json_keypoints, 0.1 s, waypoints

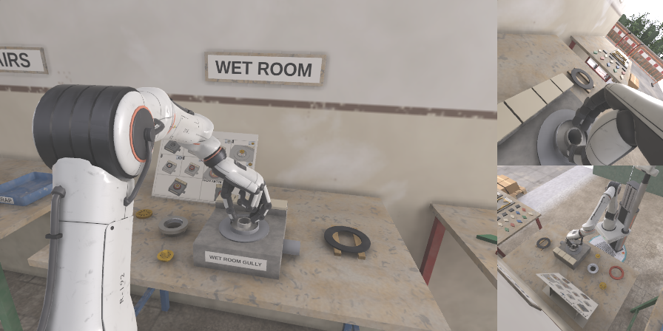R 597 186 118, 0 0 -100, 63 -78 0, 37, tips 21 37 177, 34 94 178, 9 96 177, -14 60 80, -31 60 72. Base. Camera 4 -256 548, 76 55 -35, 60 -80 3
{"arm": {"points": [596.8, 186.6, 237.6, 579.0, 208.1, 117.5, 614.9, 163.9, 117.8], "thumb": [20.6, 36.7, 176.5], "index": [34.2, 94.1, 178.2], "middle": [8.8, 95.8, 177.4], "ring": [-14.0, 60.3, 79.5], "little": [-31.1, 59.6, 71.9]}, "base": [0.0, 0.0, 0.000]}

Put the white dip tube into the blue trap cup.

{"arm": {"points": [596.0, 187.0, 243.4, 577.8, 208.3, 123.2, 614.3, 163.4, 123.7], "thumb": [20.7, 36.1, 176.6], "index": [34.1, 94.1, 178.2], "middle": [8.8, 95.7, 177.3], "ring": [-14.2, 60.6, 79.4], "little": [-30.6, 59.6, 71.7]}, "base": [-0.1, 0.4, 0.000]}
